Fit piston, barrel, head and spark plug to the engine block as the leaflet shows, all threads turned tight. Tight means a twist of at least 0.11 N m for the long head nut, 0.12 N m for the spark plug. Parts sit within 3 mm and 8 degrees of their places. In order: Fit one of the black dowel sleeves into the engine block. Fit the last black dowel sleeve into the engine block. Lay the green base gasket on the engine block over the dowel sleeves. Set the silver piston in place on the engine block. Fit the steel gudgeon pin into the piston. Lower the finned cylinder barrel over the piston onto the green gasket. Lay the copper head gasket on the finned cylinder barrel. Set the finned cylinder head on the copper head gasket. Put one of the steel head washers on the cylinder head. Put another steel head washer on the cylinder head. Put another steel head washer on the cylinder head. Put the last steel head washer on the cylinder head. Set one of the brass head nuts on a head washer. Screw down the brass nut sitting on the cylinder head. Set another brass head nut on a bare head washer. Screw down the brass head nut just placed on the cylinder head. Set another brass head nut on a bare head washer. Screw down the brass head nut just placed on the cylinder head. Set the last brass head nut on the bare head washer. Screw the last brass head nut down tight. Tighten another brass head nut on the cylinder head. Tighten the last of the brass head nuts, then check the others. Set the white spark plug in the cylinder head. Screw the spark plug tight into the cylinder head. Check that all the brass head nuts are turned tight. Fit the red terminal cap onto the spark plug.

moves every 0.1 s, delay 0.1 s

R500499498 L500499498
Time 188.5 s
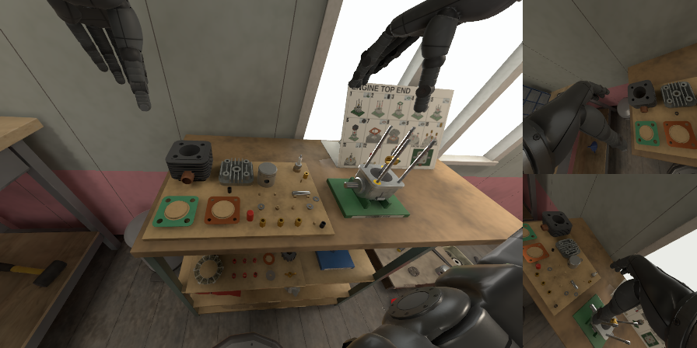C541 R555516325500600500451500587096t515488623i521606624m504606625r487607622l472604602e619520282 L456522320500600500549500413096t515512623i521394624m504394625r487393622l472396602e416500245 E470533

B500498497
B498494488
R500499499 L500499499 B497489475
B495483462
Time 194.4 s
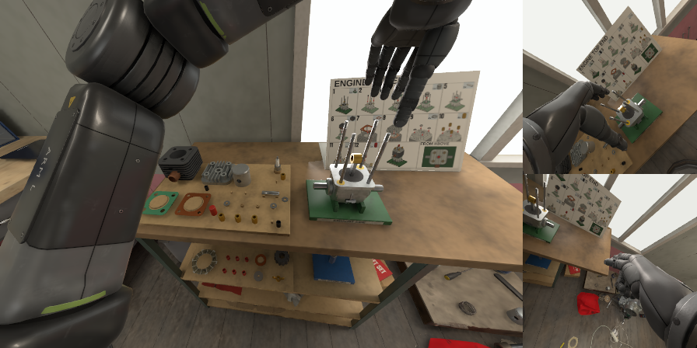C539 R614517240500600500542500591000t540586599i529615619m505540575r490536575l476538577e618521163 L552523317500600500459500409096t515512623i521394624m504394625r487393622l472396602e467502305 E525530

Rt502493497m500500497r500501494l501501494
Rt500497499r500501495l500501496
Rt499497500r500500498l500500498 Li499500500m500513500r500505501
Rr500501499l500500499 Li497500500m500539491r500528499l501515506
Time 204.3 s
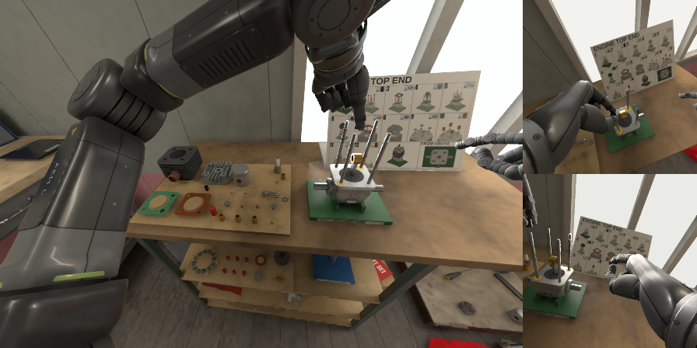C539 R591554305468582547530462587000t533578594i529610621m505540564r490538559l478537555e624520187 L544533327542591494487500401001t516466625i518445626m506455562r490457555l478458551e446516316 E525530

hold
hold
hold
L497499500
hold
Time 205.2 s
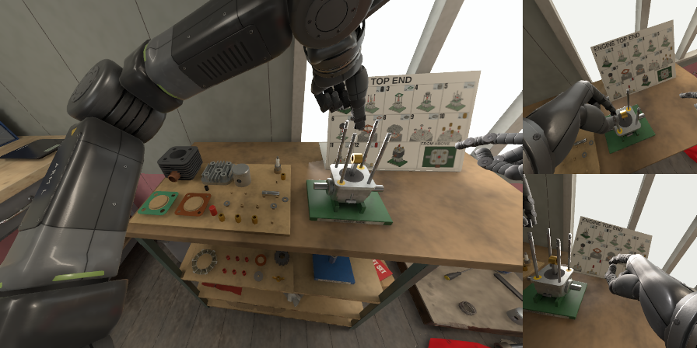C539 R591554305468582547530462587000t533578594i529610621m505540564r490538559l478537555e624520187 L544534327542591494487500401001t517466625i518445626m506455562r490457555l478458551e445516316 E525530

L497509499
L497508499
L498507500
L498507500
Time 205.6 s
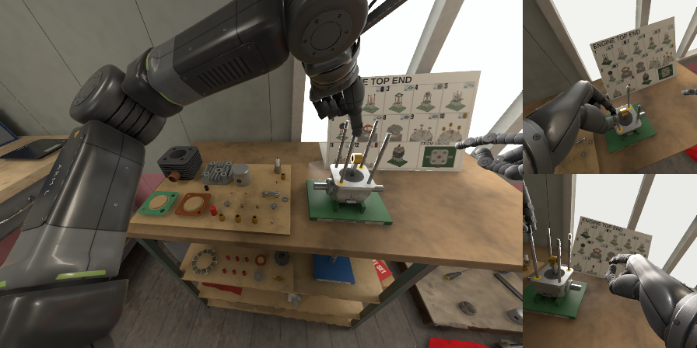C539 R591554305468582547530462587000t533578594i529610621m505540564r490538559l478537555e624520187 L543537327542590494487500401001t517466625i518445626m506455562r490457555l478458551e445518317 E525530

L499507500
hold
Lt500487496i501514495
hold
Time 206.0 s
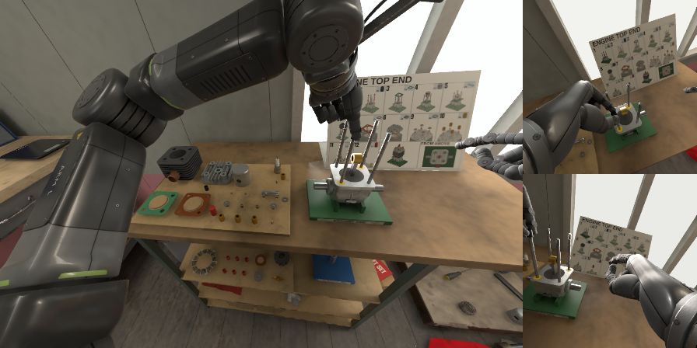C539 R591554305468582547530462587000t533578594i529610621m505540564r490538559l478537555e624520187 L543539327542591494487500401001t518466625i517445627m506455562r490457555l478458551e444519317 E525530

hold
L498508499
L498519499
L498530499e495512505
L498536499
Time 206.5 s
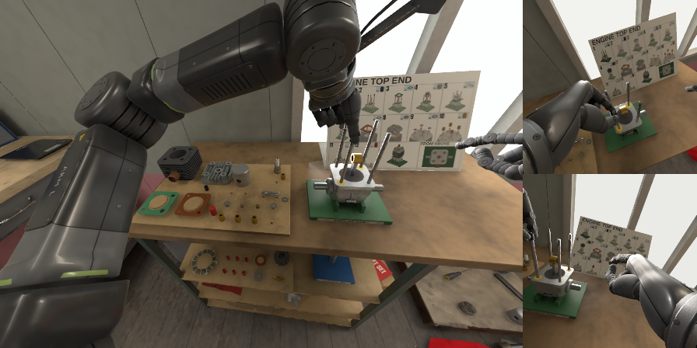C539 R591554305468582547530462587000t533578594i529610621m505540564r490538559l478537555e624520187 L543542327542590494487500401001t518465625i517444627m506455562r490457555l478458551e444520318 E525530

L498541499
L498544499
L498540499
L497533498e498514504
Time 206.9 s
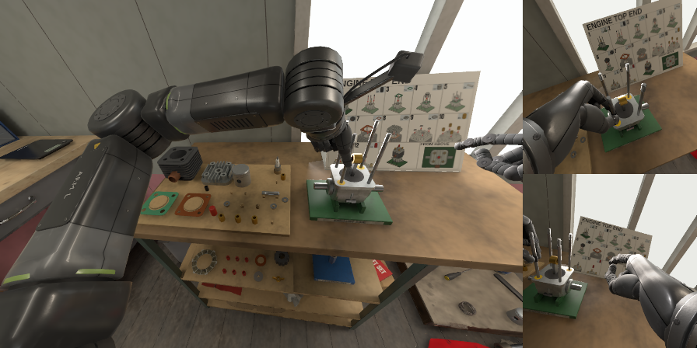C539 R591555306468582547530462587000t533578594i529610621m505540564r490538559l478537555e624520187 L544558327542590494487500401001t518465625i517444627m506455562r490457555l478458551e443527321 E525530

L498523498
L498517498
L498509499t499488496
hold
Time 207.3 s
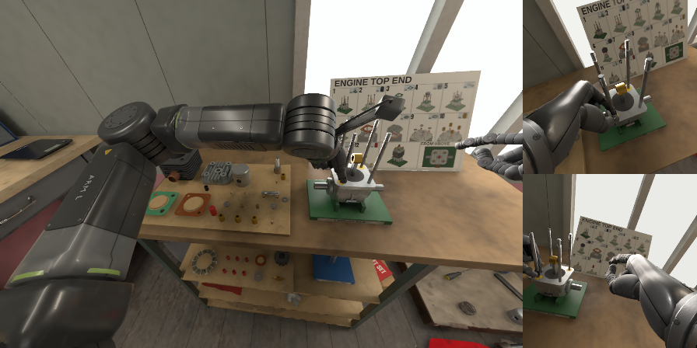C539 R591554305468582547530462587000t533578594i529610621m505540564r490538559l478537555e624520187 L543568327542590494487500401001t518465625i517444627m506455562r490457555l478458551e442532322 E525530

hold
hold
Lt499494498i500508497
Lt501500500i500501500
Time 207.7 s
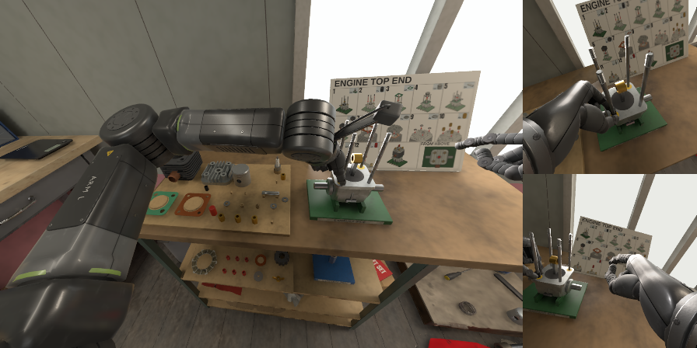C539 R591554305468582547530462587000t533578594i529610621m505540564r490538559l478537555e624520187 L543569327542590494487500401001t517465625i517444627m506455562r490457555l478458551e442532322 E525530

Lt500501500i500499500
Lt500502500i501499500
Lt499502500i500499500
Lt500503500i500497500
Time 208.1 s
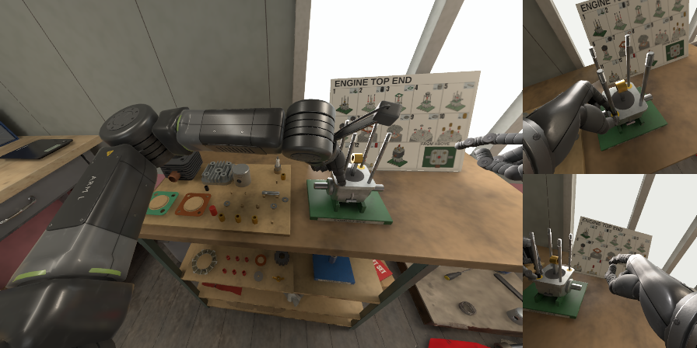C539 R591554305468582547530462587000t533578594i529610621m505540564r490538559l478537555e624520187 L543569327542591494487500401003t518467625i517443627m506455562r490457555l478458551e442532322 E525530

Lt499507500i498486499m500501504r500502504l501502502
Lt499509500i498483496m500502507l500501502
Lt498505500i497481495m500501508r500502507l500501504
Li498491498r500500504l500501503
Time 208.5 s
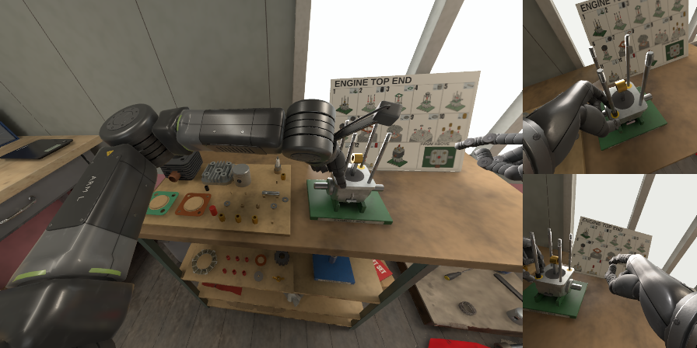C539 R591554305468582547530462587000t533578594i529610621m505540564r490538559l478537555e625520187 L543570327542591494487500401016t517475625i516430625m506457568r490459559l478459553e442532322 E525530

Li500502501m500500505r500500504l501502504
Li501507502l501502503
Li501507501r500500502l501501503
Li500505501r500500502
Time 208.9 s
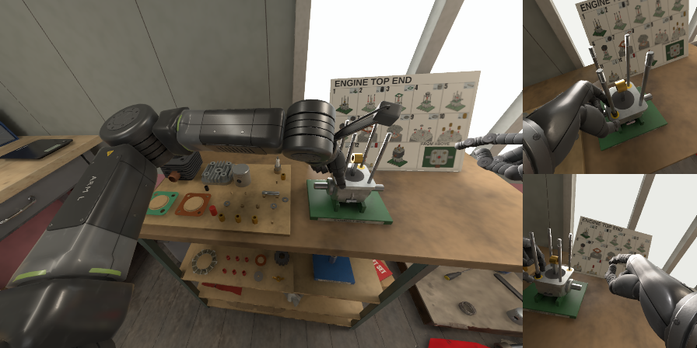C539 R591554306468582547530462587000t533578594i529610621m505540564r490538559l478537555e625520187 L543570327542591494487500401017t515475625i515430625m506457574r490459564l479462558e442532322 E525530

hold
Lr500501501l500499501
hold
Ll500500501
L499493499i500501499
L499482499
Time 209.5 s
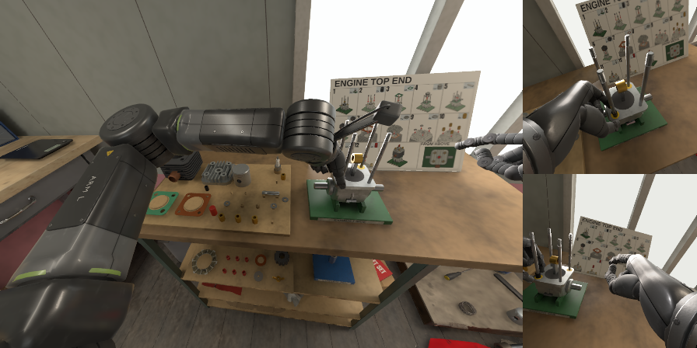C539 R591554306468582547530462587000t533578594i529610621m505540564r490538559l478537555e625520187 L543569327542591494487500401016t515475625i515432626m506457574r490460566l479461559e442532322 E525530

L499467499
L498456500i500499500
L498449500e502476492
L499448499e504475491
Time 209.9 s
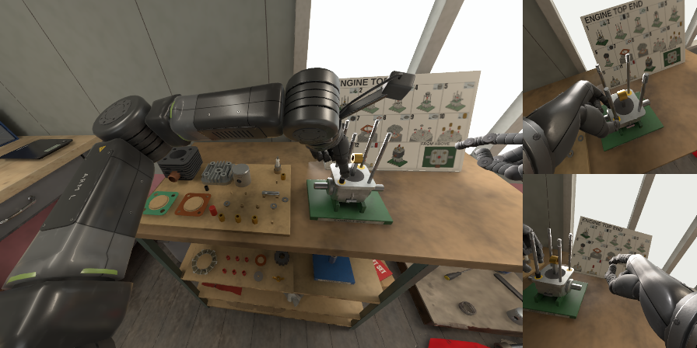C539 R591554305468582547530462587000t533578594i529610621m505540564r490538559l478537555e624520187 L543556327542591494487500401015t515475625i515432625m506457574r490460566l479461560e443525320 E525530

L499447499e505474490
L499448500
L492456502501503500500
L478477505501508501500
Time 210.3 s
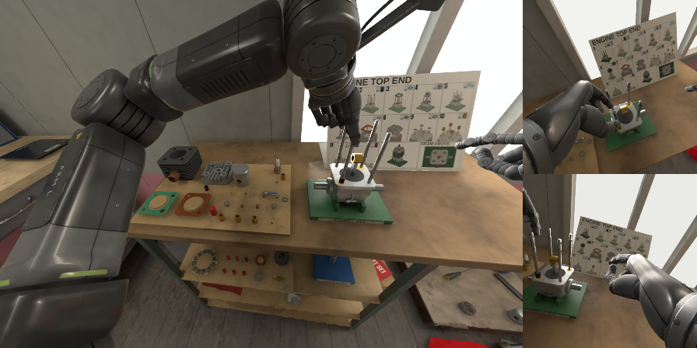C539 R591554306468582547530462587000t533578594i529610621m505540564r490538559l478537555e624520187 L543538327542591494487500401016t515475625i515432625m506457574r490460566l479461560e444518317 E525530

L464497511502513501500
L456513514502517502500
L453523515502519502500
L453526514503520502500e447534496
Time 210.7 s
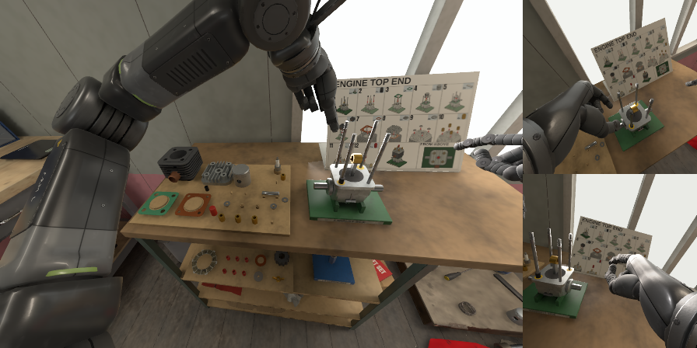C539 R591555306468582547530462587000t533578594i529610621m505540564r490538559l478537555e625520187 L529536331538592489468502405016t515475625i515432625m506457574r490460566l479461560e427526317 E525530

L454526513503520502500e450530491
L454525513503520503500
L453525514502520503500
L454525513503520502500
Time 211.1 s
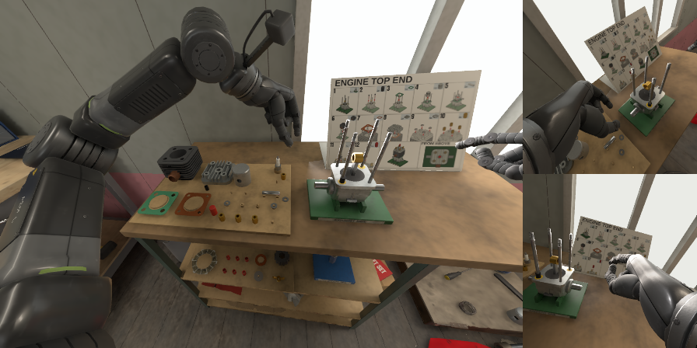C539 R591554305468582547530462587000t533578594i529610621m505540564r490538559l478537555e625520187 L511546337531593483443504418016t515475625i515432625m506457574r490460566l479461560e408537313 E525530

L453526514503520502500
L453526514503520503500
L454526514502520503500
L455526513503520502500e481512485
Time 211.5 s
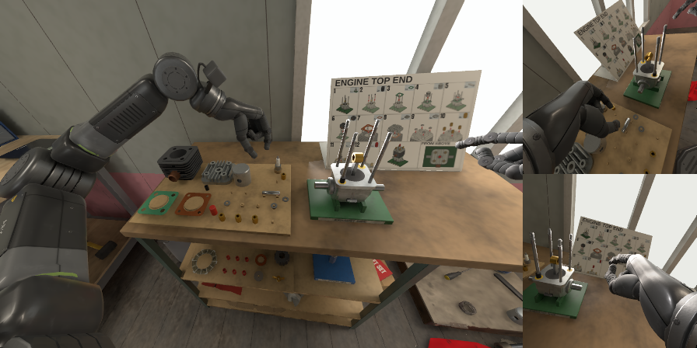C539 R591554305468582547530462587000t533578594i529610621m505540564r490538559l478537555e625520187 L492557342523595479423504437016t515475625i515432625m506457574r490460566l479461560e397546306 E525530

L454526513503520502500e482510485
L453525513503520503500e487506488
L454526513503520503500e492508493
L454525513503521503500e495507495
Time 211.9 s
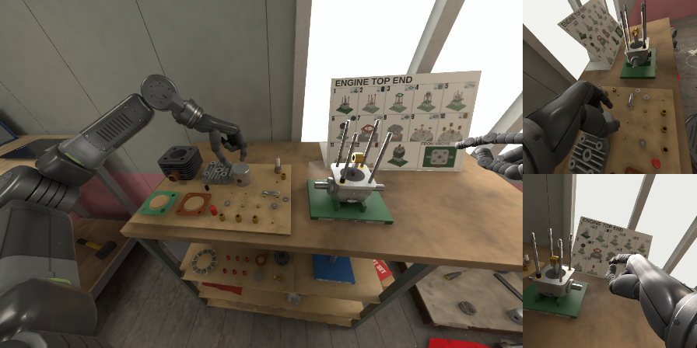C539 R591554306468582547530462587000t533578594i529610621m505540564r490538559l478537555e625520187 L476567347515596477410504457016t515475625i515432625m506457574r490460566l479461560e392549302 E525530

L455526512503520503500e497507497
L457523513503519502500
L463521510502516502500
L472516508502513502500
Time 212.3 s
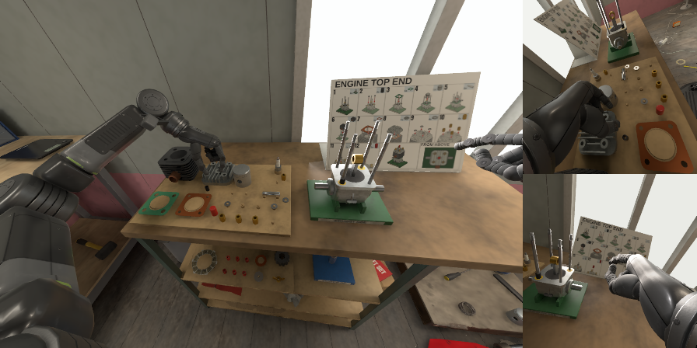C539 R592555306468582547530462587000t533578594i529610621m505540564r490538559l478537555e625520187 L457578353506597478402502483016t515475625i515432625m506457574r490460566l479461560e390552300 E525530

L483509504502509502500
L492503501501504501500
hold
hold
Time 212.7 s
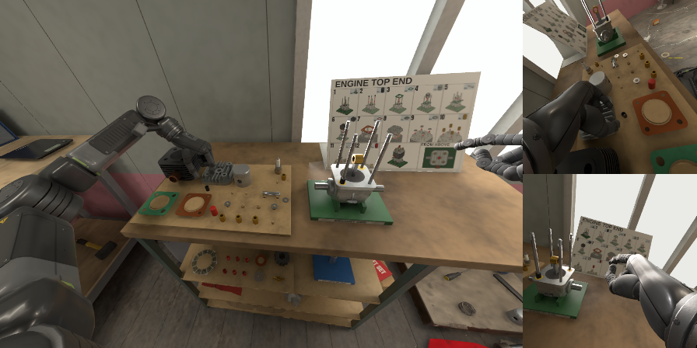C539 R591555306468582547530462587000t533578594i529610621m505540564r490538559l478537555e625520187 L448583355501598479400501496016t515475625i515432625m506457574r490460566l479461560e391553301 E525530

hold
hold
L501499499
L502499499
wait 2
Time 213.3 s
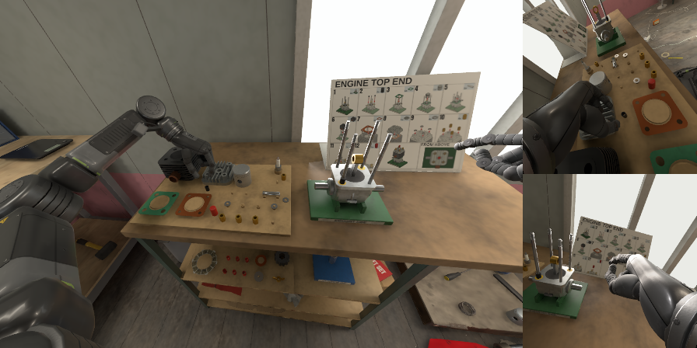C539 R592555306468582547530462587000t533578594i529610621m505540564r490538559l478537555e625520187 L449583355501598479400501496016t515475625i515432625m506457574r490460566l479461560e391553301 E525530

hold
L501505492
L502511487
L502515487
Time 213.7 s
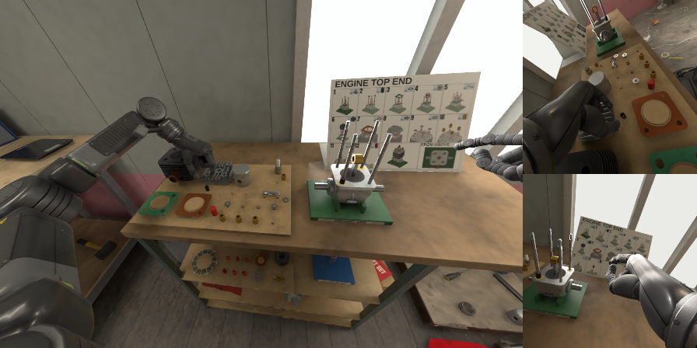C539 R591555306468582547530462587000t533578594i529610621m505540564r490538559l478537555e625520187 L449584354501598479400500496016t515475625i515432625m506457574r490460566l479461560e390554300 E525530

L502516491
L501516496
L500514498
L500508499
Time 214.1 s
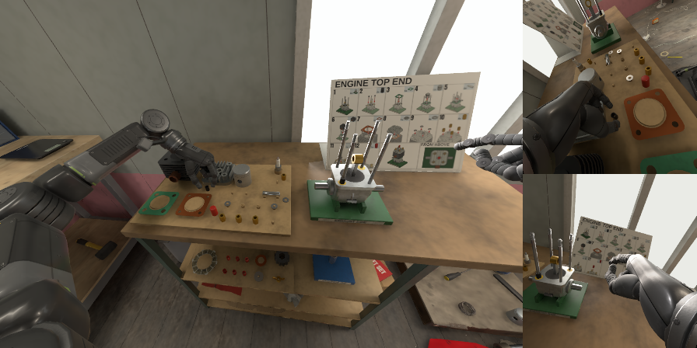C539 R592555306468582547530462587000t533578594i529610621m505540564r490538559l478537555e625520187 L450592351501598479400500496016t515475625i515432625m506457574r490460566l479461560e388555297 E525530

hold
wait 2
Lt500496499i500501500
Lt500494499i500504500
Lt500494500
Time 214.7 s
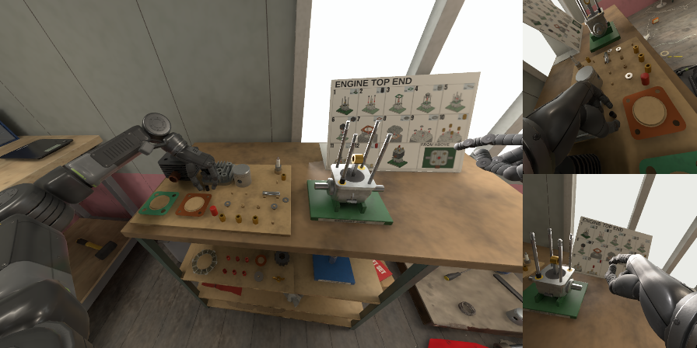C539 R592555306468582547530462587000t533578594i529610621m505540564r490538559l478537555e625520187 L450593351501598479400500496015t515474625i515432625m506457574r490460566l479461560e387555297 E525530

Li500504500
Lt500497500i500504500
Lt500496500i500504500
Lt499496500i500504500
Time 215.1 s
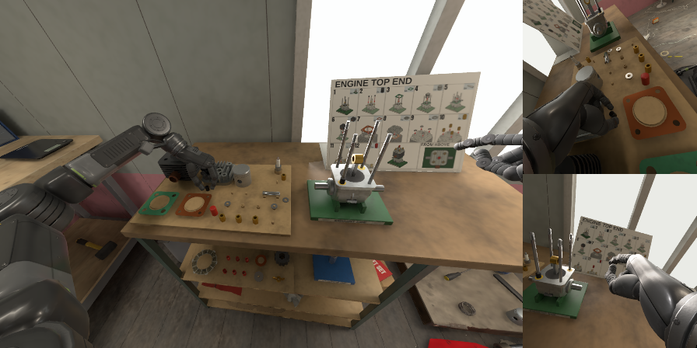C539 R592555306468582547530462587000t533578594i529610621m505540564r490538559l478537555e625520187 L450593351501598479400500496006t516468624i516437625m506457574r490460566l479461560e387555297 E525530

Lt499496500i500504500
Lt499495500i500504500
Lt500499500i500501500
Lt501495498i501505498m500500499r500500499l500500499
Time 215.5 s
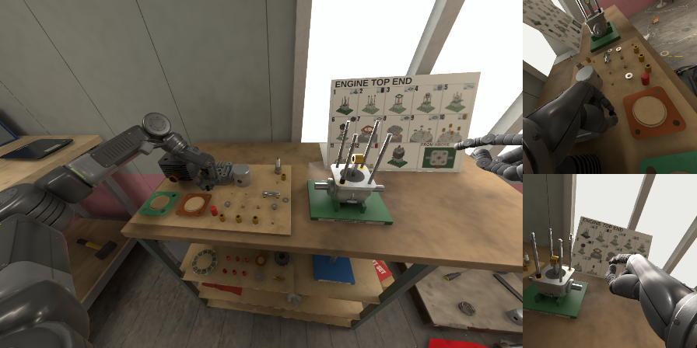C539 R592555306468582547530462587000t533578594i529610621m505540564r490538559l478537555e625520187 L450592351501598479400500496001t515464625i516441626m506457574r490460566l479461560e387555297 E525530

Lt502491496i502509496m500500497r500500497l501500497
Lt502489496i502511496
Lm500500497r500500497l501499497
Lt501490497m500500497r500500497l501500497
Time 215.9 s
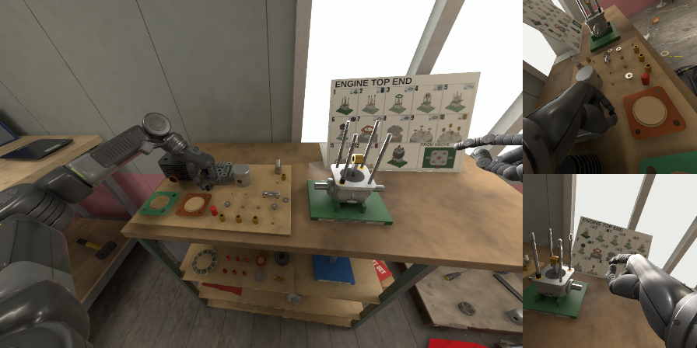C539 R592555306468582547530462587000t533578594i529610621m505540564r490538559l478537555e625520187 L450593351501598479400500496000t515464624i516442625m506456571r491460564l479461557e387555297 E525530

Lm500500497l500500498
Li501509497m500500497r499500497l500500498
hold
L500493499m500500497r500499497l500499498
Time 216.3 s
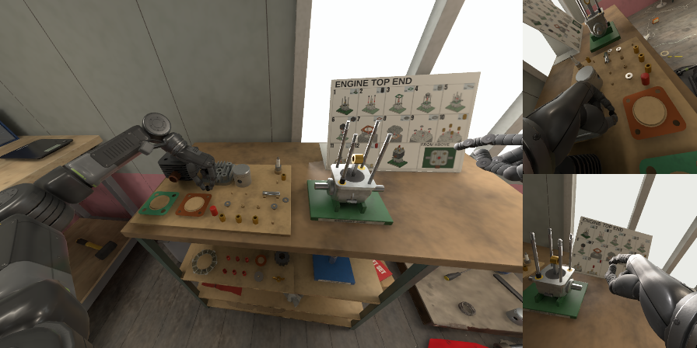C539 R591555306468582547530462587000t533578594i529610621m505540564r490538559l478537555e625520187 L450593351501598479400500496000t515464624i516442625m507456568r490460560l479461555e387555297 E525530

L500483499
L507475499m500500497r500499498l500499498
L519474497500499500500
L532474496e512493513
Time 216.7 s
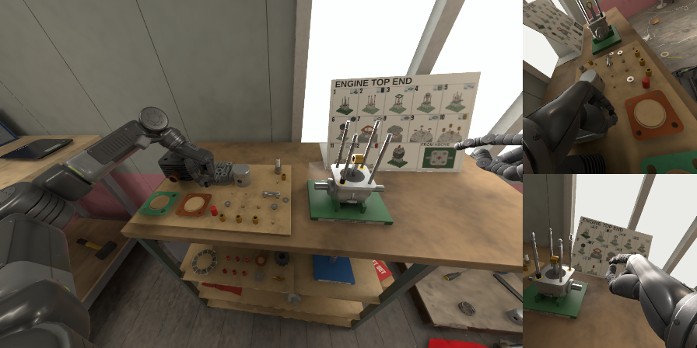C539 R592555306468582547530462587000t533578594i529610621m505540564r490538559l478537555e625520187 L451586351502598479400501495000t515464624i516442625m507456564r490459557l479459552e389554299 E525530

L542472494500498500500m500499499r500499499l500499499
L548469494500498500500
L550470494500498500500
L550469494500498500500r499498499
